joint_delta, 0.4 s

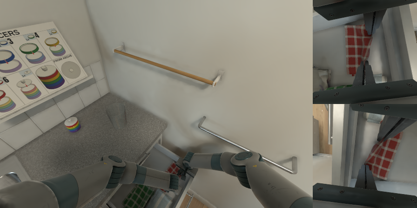R joints 52 8 -122 49 73 -34 -91, 557 -98 652, 9 6 -99, 44 90 9, 2. L joints 38 3 -105 59 27 -55 62, 471 -11 646, 25 3 -97, -44 -89 -14, 4. Torso joints 940. Base. Head 10 42. Camera 139 14 1671, 73 13 -67, 17 -99 0

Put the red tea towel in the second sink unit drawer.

R489494504477508505483498 L495494501485499508497496 B500500500 E499500
